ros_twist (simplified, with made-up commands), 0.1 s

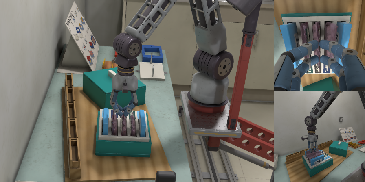R 646 276 159, 0 0 -100, 100 4 0, 0, tips 19 -8 145, 18 8 145, -18 8 145, -18 -8 145. Base. Camera 667 1751 946, -4 -90 -43, -100 1 7

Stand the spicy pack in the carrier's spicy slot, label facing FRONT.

twist: {linear: {x: -0.001, y: 0.000, z: 0.031}, angular: {x: 0.00, y: 0.00, z: 0.00}}
gripper: {position: 0.000}
thumb: {thumb_x: 0.000, thumb_y: 0.000, thumb_z: 0.000}
index: {index_x: 0.000, index_y: 0.000, index_z: 0.000}
middle: {middle_x: 0.000, middle_y: 0.000, middle_z: 0.000}
ring: {ring_x: 0.000, ring_y: 0.000, ring_z: 0.000}
cmd_vel: {linear: {x: 0.000, y: 0.000}, angular: {z: 0.00}}
